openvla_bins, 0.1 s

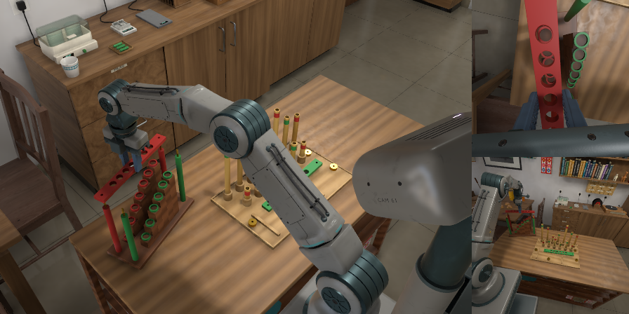R -282 20 1224, 0 72 69, 88 33 -34, 31. Base. Camera 1119, 0 -72 -69

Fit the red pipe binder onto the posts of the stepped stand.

128 129 129 128 128 128 1 128 128 128
